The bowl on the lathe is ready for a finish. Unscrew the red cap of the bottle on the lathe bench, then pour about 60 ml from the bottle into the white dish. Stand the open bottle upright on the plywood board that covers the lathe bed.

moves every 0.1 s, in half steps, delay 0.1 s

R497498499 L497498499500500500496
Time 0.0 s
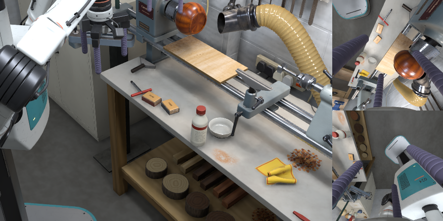C539 R461680527500600500493500400116e427633436 L506697647500600500507500600116e434622581

R501504502501500497500 L497498495500502500500
R508514505501498495500 L498500489500506500486
R521532508503494489500 L501500478500514500500
R536552513505490481500 L504500465500522500486
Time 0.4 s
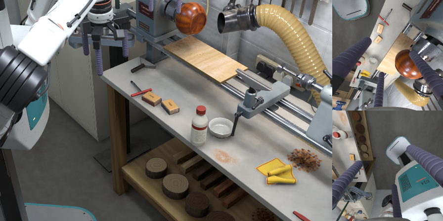C539 R462682528503600501494501400116e427633436 L507697645500600500511500599102e433622580

R548570518507488473500 L506502452500528500500
R557580522509488469497 L505502443500532500489
R564586525510486466500 L507504442500536500500
R565588526512484465500 L507506442500540500494e477490500
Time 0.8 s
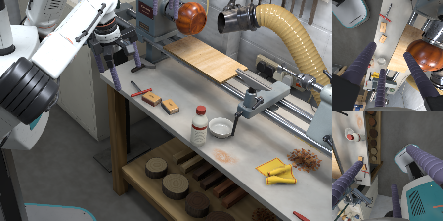C539 R474698532523597507504506400113e433638434 L508698634500600500533500594076e430621577

R563588527512484465500 L509512445499548498500
R561586528510484466500 L511518452499558498500
R560584529510484466500 L513528455500568500500
R560584527512484465497 L515536456500578500496e504500511
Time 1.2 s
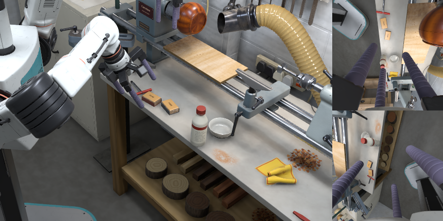C539 R489718538544588517518510402113e440646432 L511701623500600501568499574069e425620576

R558580526511484468500e533528508 L517538459500580500500e509500515
R552574525510486470500e523506523 L515536463500578500500e510498520
R547566523509486472500e521494534 L513532467497574499500e511498522
R538558521508488474500e523500535 L510528470497566499500
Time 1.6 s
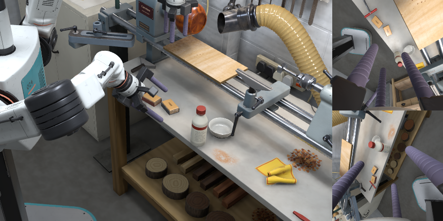C539 R501735543560574529531512406110e447650435 L515710614500600501597500522065e426619579

R536552518507488477500e535524523 L510528470500560500500
R538552517507488477500e546550510 L510528470500560500496
R540554516509490476500 L514528468500562500500
R540554516509490476497 L512528469499564498494
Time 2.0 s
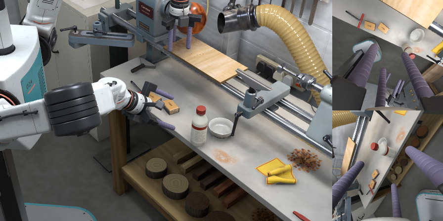C539 R510748548569561539541510410110e454655440 L518717607499600500597501475065e428619584

R539552518507488477500 L512530469499566498500
R540554520507486477500 L511530468500568500500
R541558522509486476500e539608491 L513532464500572500500e527508526
R546564522510486473500 L515536463499578498500e530512526
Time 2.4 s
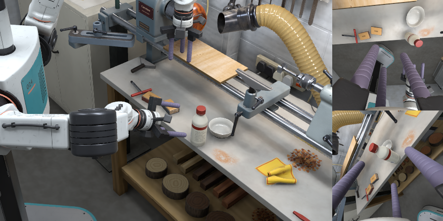C539 R518758552573549547550508414107e464671441 L521723601500600500576501435059e431619590

R547566523510484473500 L516536460500578500497e532514530
R542560524508484474500 L513532464500572500500e534514529
R536550521507486477500 L511526472499562498500e532514525
R525534515505490485500 L506518480499544498500
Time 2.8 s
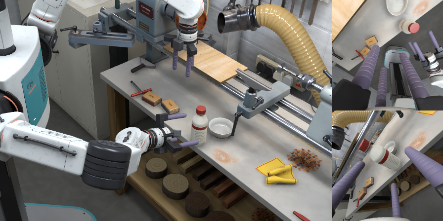C539 R529774557575530559562502421107e470696440 L525732592500600500522501402056e437621596

R514518508504494491500 L502510487500524500500
R507506503 L499502494500510500500
hold
hold
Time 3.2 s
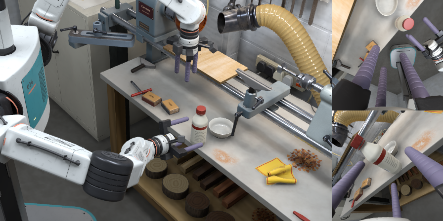C539 R532778559574524563565500424107e470706440 L526734590500600501505501400056e439623599

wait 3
R497496499 L496498500
hold
L497496502
hold
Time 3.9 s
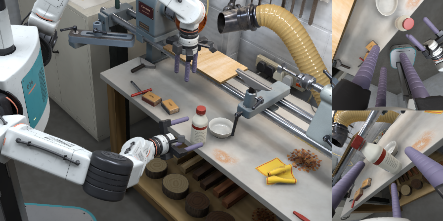C539 R532778559574524563565500424107e470706440 L526734590500600500505500400056e439622599

hold
R506500506
R515502514500500500496
R527508526
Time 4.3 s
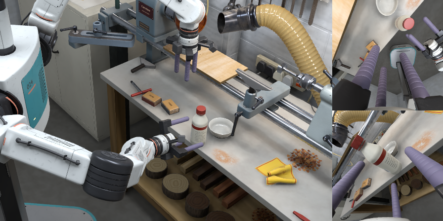C539 R532778560574524563565500424107e470706441 L526734590500600500505500400056e439622599

R537510534500500500489
R539510535
R536506532500500500496 L497498499
R530506526
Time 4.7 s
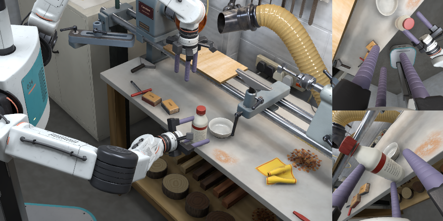C539 R539780565574524563565500424096e473708449 L526734590500600500505500400056e439622599

R524506521500500500497
R516506516
R513504513
R507504508
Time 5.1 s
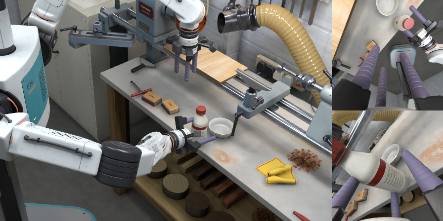C539 R546782571574524563565500424089e475710455 L526734590500600500505500400056e439622599

R503502501
hold
R497498499500500500497
R497498499500500500487
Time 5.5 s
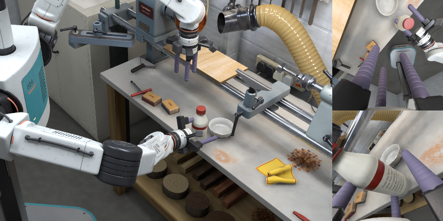C539 R548783572574524563565500424089e475711456 L526734590500600500505500400056e439622599

hold
hold
hold
R497496499500500500493
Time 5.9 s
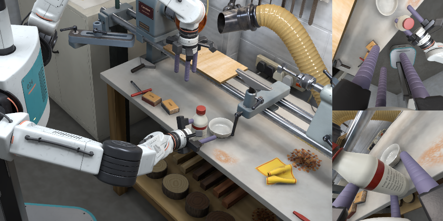C539 R548783572574524563565500424082e475711456 L526734590500600500505500400056e439622599

R497490499500500500504e499504498 L497498499500502500500
R498482501 L497500499
R497470502 L497502499500504500500
R491460508 L497502499500506500500
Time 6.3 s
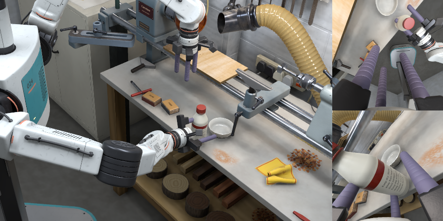C539 R548782573574524563565500424082e475710456 L526734590500600500505500400056e439622599

R482458520 L497500499499508498500
R472466535 L497502499499508498500e509510518
R462476549 L497504499500508500500e510512524
R457484556 L497504499500508500500e512512523
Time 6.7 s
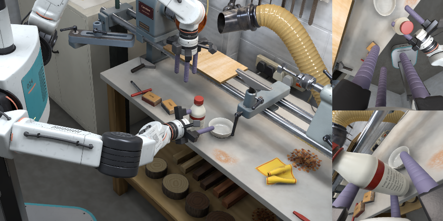C539 R544774577574524563565500424082e476703458 L526735590500600500499500400056e440622602

R457486556 L497502499500508500500e512508521
R462486549 L497502499500508500500e512508521
R470488535 Le511508519
R480492521 L499500498500502500500
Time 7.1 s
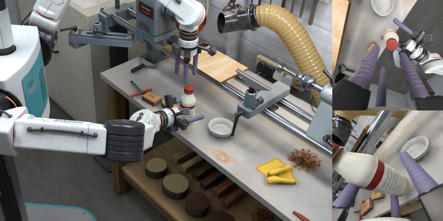C539 R536771589574524563565500424082e478701468 L526736590500600500493500400056e440624607

R491494508 L498498497e511506510
hold
hold
hold
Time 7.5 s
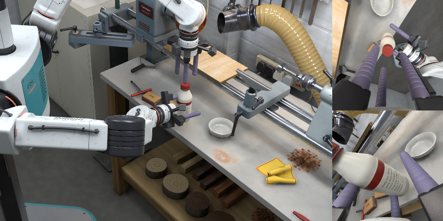C539 R533771592574524563565500424082e478701470 L526736590500600500492500400056e441624609

hold
hold
L496498498
hold
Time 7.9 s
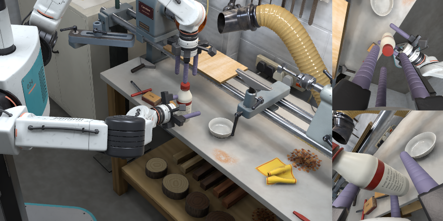C539 R533771592574524563565500424082e478701470 L526736590500600500492500400056e441624609

hold
hold
L499504498
L499512498500502500500e516512511
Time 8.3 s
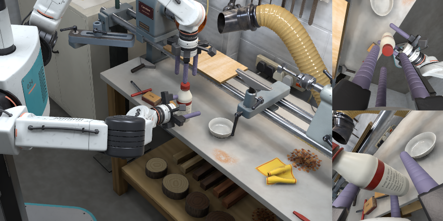C539 R533771592574524563565500424082e478701470 L525736590500600500492500400056e441624609

R497498499 L501524497500504500500e523516514
L502532499500506500494e526516508
L499532498e524518513
L498528497502502499493e523520523
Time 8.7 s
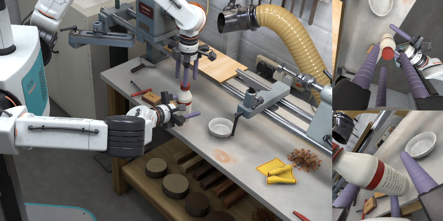C539 R533771592574524563565500424082e478701471 L526741590500600500489500401055e444626611

L499518498501502497500
L497510499499502498476
L496504498
hold
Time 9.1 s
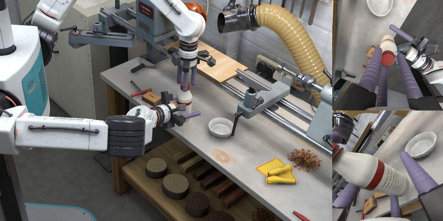C539 R533771592574525563565500424082e478701471 L526746590500600500488500401034e447629615

hold
L499500498500498500500
L497498499500486500500
L497498499500472500500
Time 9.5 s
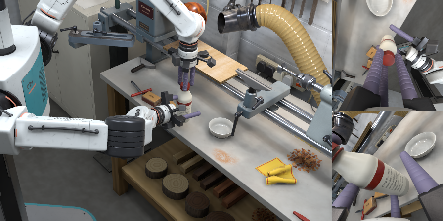C539 R533771592574524563565500424082e478701471 L526747590500600500488500401033e447629615

L498498497500454500500
L498498497502438499500
L499498498502422499500
L499500498500410500490e502496433
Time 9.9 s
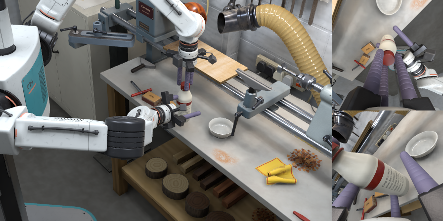C539 R533771592572525564566501425082e478701470 L526747590500600500512500401032e446627609

L499498498500402500500
L499498498502398499500
L496498498502396499500
L496498498502396499500e503510431
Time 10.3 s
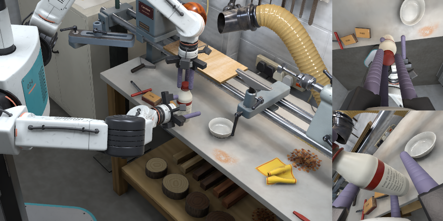C539 R533771592574525563565500424082e478700471 L526746590500600500579500439032e445626595

L499498498500400500500
L499498498500402500500e507516438
L499500498500402500500
L498500497502402499500
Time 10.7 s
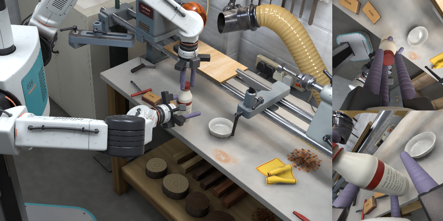C539 R533771592574525563565500424082e478700471 L526746590500600500599500511032e444627581

L499498498501410497500
L497498499499422498500e506510483
L497498499499428498500e507506500
L498500501499428498500e508504505
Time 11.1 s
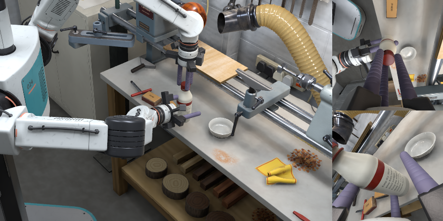C539 R533771592574525563565500424082e478701471 L526746590500600500570500572032e444630573

L500500500499428498500e508502509
L499498498499428498500e507504503
L499498498501430497500e507504503
L499498498501430497500
